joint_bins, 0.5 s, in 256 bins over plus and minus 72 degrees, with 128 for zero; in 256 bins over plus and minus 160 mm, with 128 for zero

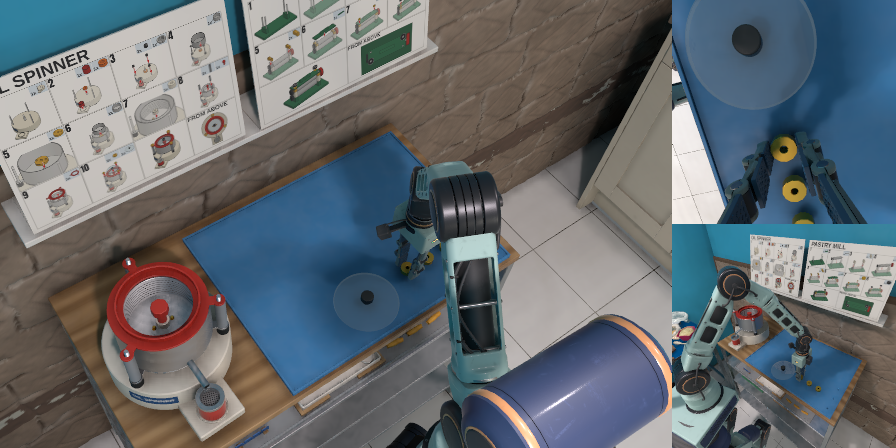R joints 31 33 -16 112 14 37 -132, 358 -316 45, 0 0 -100, 97 -23 0, 29. Torso joints 302. Base. Camera -3 526 1445, 32 -48 -82, -78 -62 6

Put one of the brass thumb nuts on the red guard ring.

114 112 135 133 116 137 124 0 128 128 128 128
